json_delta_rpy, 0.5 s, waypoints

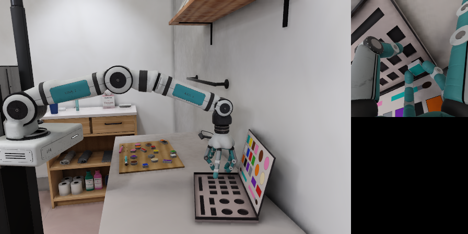R 778 159 56, 0 0 -100, 100 8 0, 48, tips 0 -31 146, 105 -34 137, 20 25 146, -20 25 146, -108 -35 134. Base. Camera 717 -851 474, -12 97 -20, 99 12 -2

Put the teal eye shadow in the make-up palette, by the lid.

{"arm": {"position": {"x": 2.4, "y": -1.6, "z": 0.0}, "rotation": {"roll": -0.1, "pitch": 0.1, "yaw": -0.6}, "grip": 0.29, "thumb": {"thumb_x": 0.0, "thumb_y": 0.1, "thumb_z": 0.0}, "index": {"index_x": 3.1, "index_y": -0.9, "index_z": -2.7}, "middle": {"middle_x": -1.1, "middle_y": 0.4, "middle_z": -0.5}, "ring": {"ring_x": 1.1, "ring_y": 0.4, "ring_z": -0.5}, "little": {"little_x": -0.6, "little_y": -0.7, "little_z": -0.5}}}
